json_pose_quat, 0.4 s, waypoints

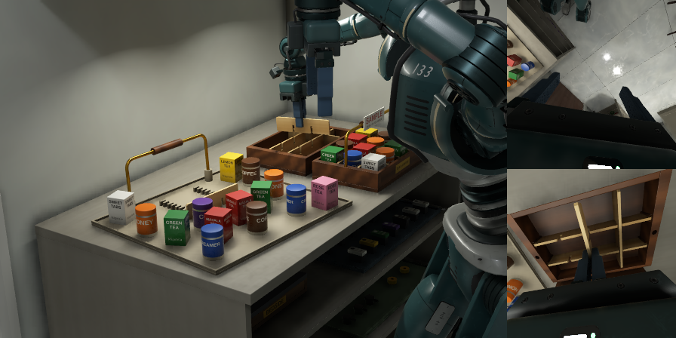R 248 -702 98, -7 6 -100, -63 -78 0, 4. L 334 269 437, 0 0 -100, 0 100 0, 110. Base. Camera 505 1489 776, -5 -94 -35, -100 7 -3
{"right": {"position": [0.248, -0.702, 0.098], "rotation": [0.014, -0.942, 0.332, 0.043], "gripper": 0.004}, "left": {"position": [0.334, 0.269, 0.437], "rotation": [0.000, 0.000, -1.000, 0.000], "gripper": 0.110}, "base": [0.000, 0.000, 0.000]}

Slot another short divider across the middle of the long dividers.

{"right": {"position": [0.250, -0.702, 0.087], "rotation": [0.017, -0.942, 0.332, 0.047], "gripper": 0.000}}
